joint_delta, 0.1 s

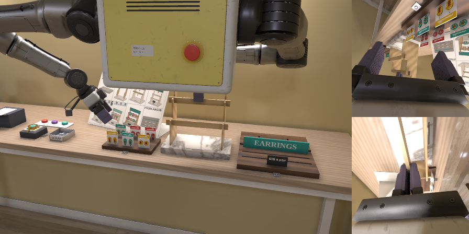R joints 72 20 -92 109 71 -88 -1, 417 -5 200, 0 0 -100, -100 -1 0, 5. L joints 31 93 -80 135 65 -22 -19, 266 324 155, 26 -51 -82, 89 45 0, 94. Torso joints 587. Base. Camera -703 -172 508, 92 21 -32, 23 -97 0

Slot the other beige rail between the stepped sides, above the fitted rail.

R498500499499498502499495
